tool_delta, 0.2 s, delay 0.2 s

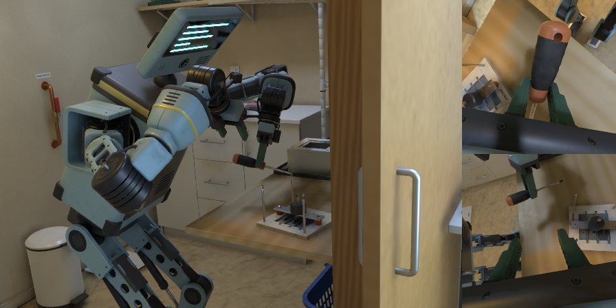R -14 283 1271, 26 75 61, 87 9 -48, 54. L 56 424 1454, -28 89 -35, 6 38 92, 26. Base. Camera 542, -2 26 97, 100 7 0

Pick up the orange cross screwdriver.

R536500541500508485500 L507462488512516416474 B500500500
